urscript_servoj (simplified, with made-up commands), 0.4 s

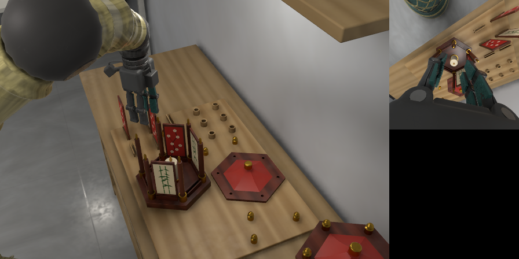R joints 137 33 41 116 -60 -61 -62, 655 -148 283, 0 -1 -100, 87 49 -1, 42. Torso joints 642. Base. Camera 274 -974 974, 41 64 -65, 81 -58 -5
servoj([2.3882, 0.5786, 0.7100, 2.0177, -1.0459, -1.0589, -1.0840])
rq_move(159)
set_torso([0.642])
set_base([0.000, 0.000, 0.0000])

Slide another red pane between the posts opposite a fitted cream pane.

servoj([2.3433, 0.3726, 0.7328, 1.9379, -0.9531, -0.9711, -0.7381])
set_base([0.000, 0.000, -0.0002])
